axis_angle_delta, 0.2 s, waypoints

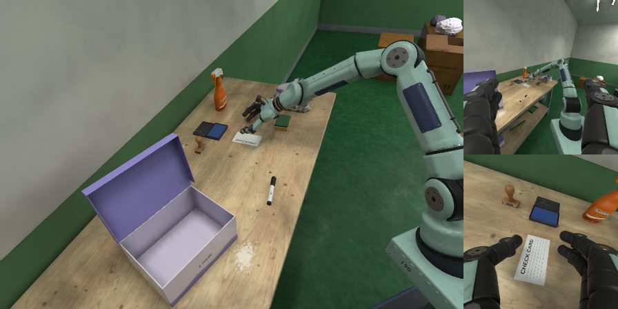R 370 -933 98, 56 -52 -64, -57 -81 16, 70, tips 0 -47 176, 15 45 178, -15 45 178. L 390 66 537, -21 -98 -7, -97 19 16, 152, tips 0 92 177, 15 -91 178, -15 -91 178. Camera 764 23 843, -23 -71 -67, -93 36 -6

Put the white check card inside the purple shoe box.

right position: -0.2 -0.1 -3.0; rotation: 0.38 -0.41 -0.83 1.8; gripper: 7.0; thumb: 0.0 -0.1 0.0; middle: 0.0 0.0 0.0
left position: 0.0 -0.1 0.0
